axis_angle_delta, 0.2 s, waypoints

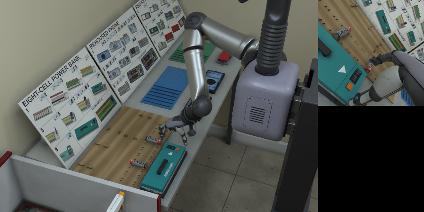R 339 -4 70, 0 0 -100, 100 -1 0, 81, tips 13 -9 103, 20 85 106, 5 89 105, -8 34 55. Base. Camera -64 1010 1065, 33 -72 -61, -92 -40 -1

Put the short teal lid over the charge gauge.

position: 2.4 -1.6 4.3; thumb: 0.0 0.0 0.0; index: 0.0 0.4 -0.2; middle: 0.0 0.0 0.0; ring: 0.0 0.0 0.0
